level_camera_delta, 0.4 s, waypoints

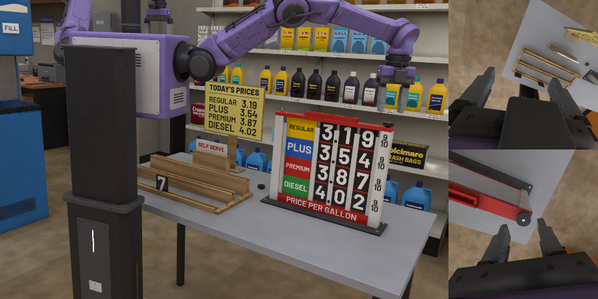R 502 168 1173, 0 100 0, 100 0 -6, 47. L -285 -5 1793, 0 100 0, 93 0 -36, 94. Base. Camera 558, 1 26 97, 100 -4 0

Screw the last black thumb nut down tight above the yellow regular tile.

R499500499 L500500500 B499500459
